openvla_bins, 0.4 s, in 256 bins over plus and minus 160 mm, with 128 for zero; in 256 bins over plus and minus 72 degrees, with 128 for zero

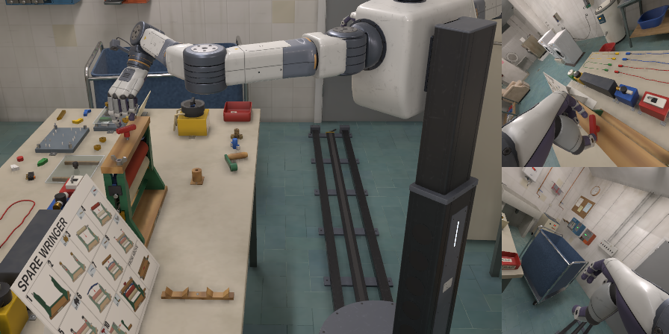R 372 -494 2180, -29 60 74, -54 -74 39, 52, tips 15 13 124, 24 80 125, 7 80 125, -10 40 66, -22 39 59. L -334 -127 1529, 1 89 46, 49 -40 77, 20, tips 15 -22 125, 15 -71 125, 6 -43 75, -10 -40 66, -22 -39 60. Base. Camera 882, -2 -89 -45

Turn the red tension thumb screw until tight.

128 128 128 128 128 128 137 128 128 128 128 128 128 128 128 128 128 128 128 128 128 128 128 138 133 127 105 116 53 128 128 128 128 128 128 128 128 128 128 128 128 128 128 128 128 128 128
